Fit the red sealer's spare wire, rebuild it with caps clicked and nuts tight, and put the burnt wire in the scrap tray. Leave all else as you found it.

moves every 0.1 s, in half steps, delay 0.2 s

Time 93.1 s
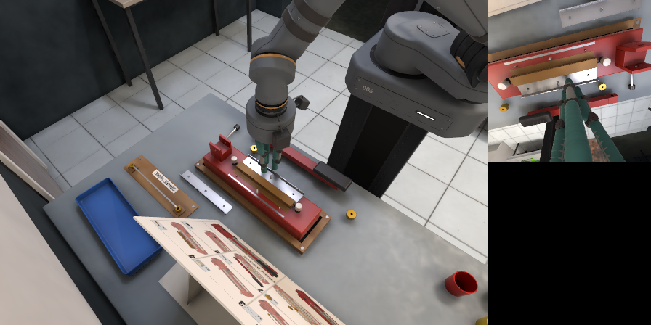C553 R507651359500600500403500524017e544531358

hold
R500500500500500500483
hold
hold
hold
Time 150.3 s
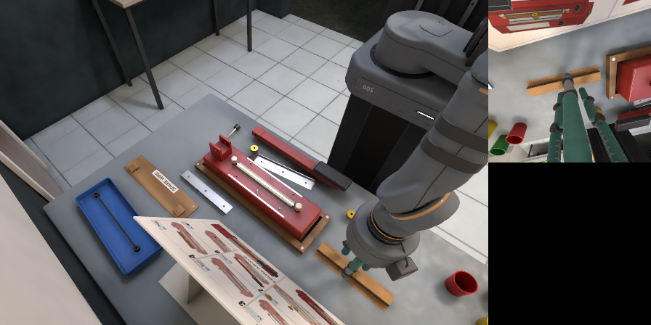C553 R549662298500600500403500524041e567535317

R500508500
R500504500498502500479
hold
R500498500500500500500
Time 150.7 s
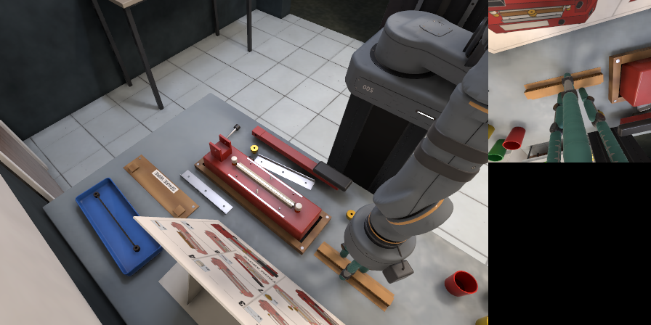C553 R549665298500600500403500524041e566538316

hold
hold
hold
hold
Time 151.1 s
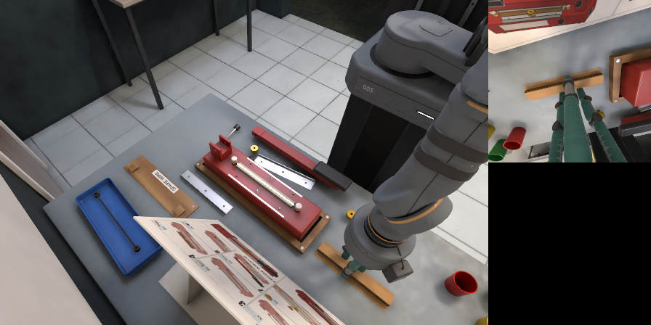C553 R549665298500600500403500524030e566538316

hold
R500498500
R500482502
R495462506
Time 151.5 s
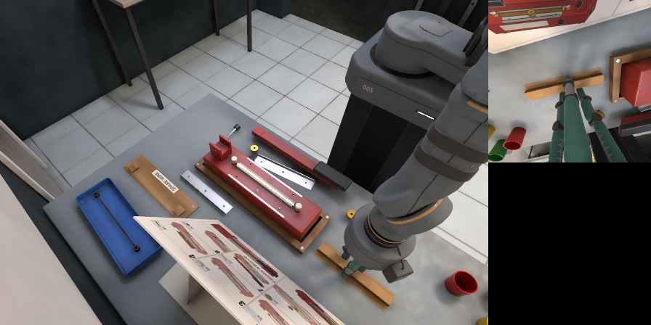C553 R549665298500600500403500524029e566538316

R484440518
R470426533
R452422551
R439424568e485452563
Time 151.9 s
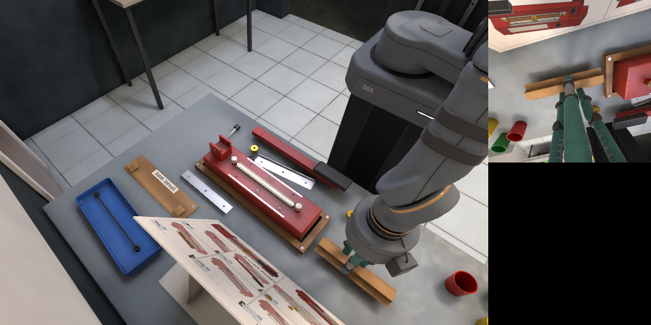C553 R548658300500600500403500524029e567532320

R430432577e481460564
R425438583
R421446586
R421452588502500498500
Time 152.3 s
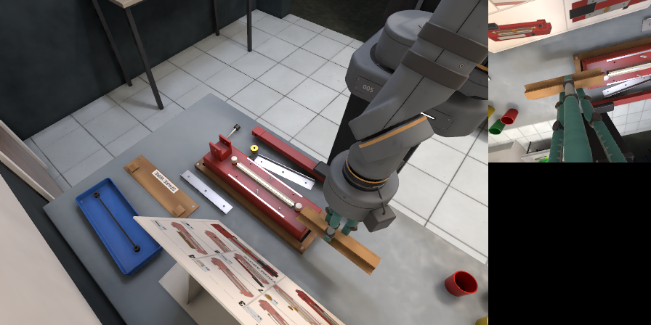C553 R536641313500600499403500524029e565520333

R421462586
R425474581
R434490572
R443506563
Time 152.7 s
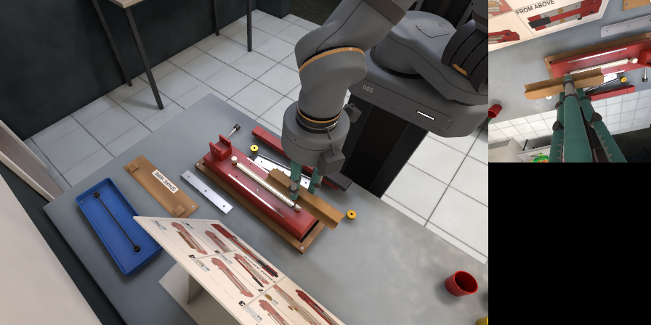C553 R519631332500600499403500524029e558515344

R452528551
R462544540
R475560528500500502500
R484566516
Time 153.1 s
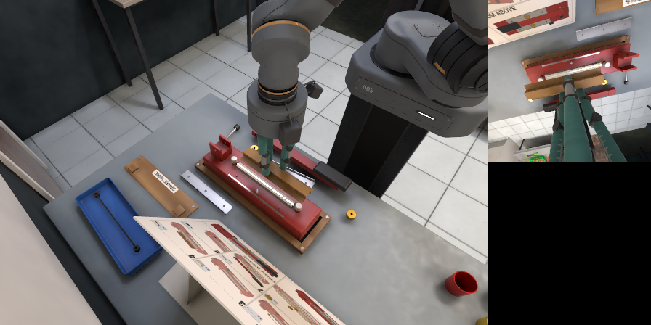C553 R505633347501600500403501524029e545518351

R493554507
R498538504
R500518500
hold
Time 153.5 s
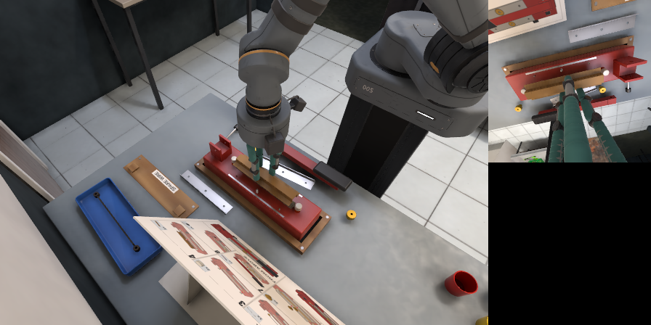C553 R502645350500600500403500524029e538524352

hold
R500500500e506504499
R500502498e504506498
R500502498e500504498
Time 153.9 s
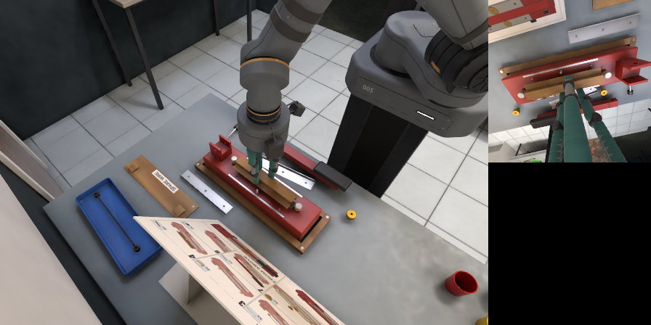C553 R502647350500600500403500524029e537525352

R500506498e496504498
R500510500e494508499
R500512500
R500512500
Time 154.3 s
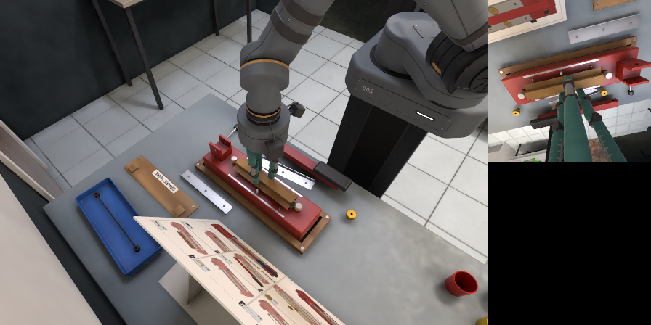C553 R502648350500600500403500524029e537526352

R500512500
R500512500
R500510500
R500506500
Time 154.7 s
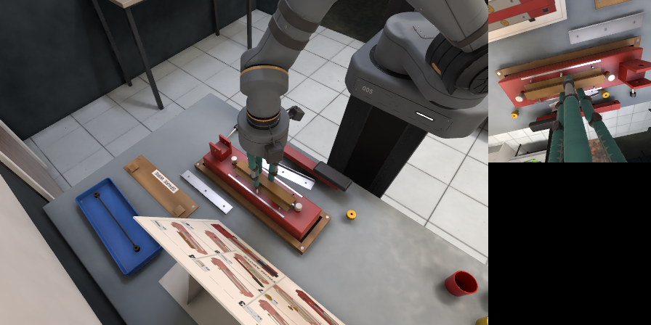C553 R502650350500600500403500524029e536528352

R500500500
hold
hold
hold
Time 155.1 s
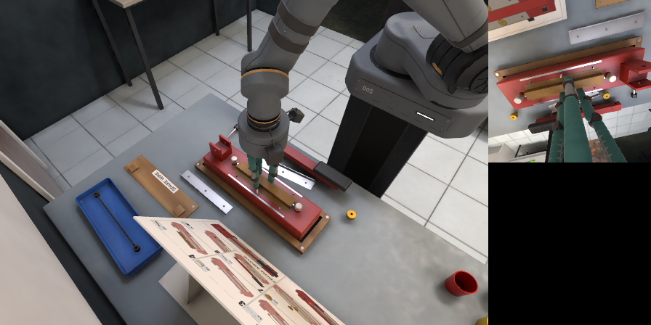C553 R502651350500600500403500524029e535528352

hold
hold
R500500500500500500510
R500500500500500500508
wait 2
R500496500
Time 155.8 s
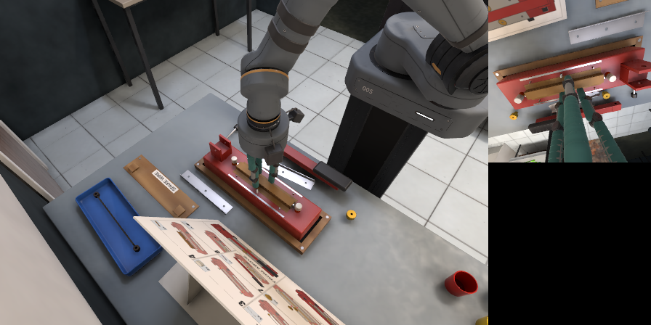C553 R502651350500600500403500524034e535528352

R500482502
R503470506500498500500
R517472528500494500500
R531486553500490500481
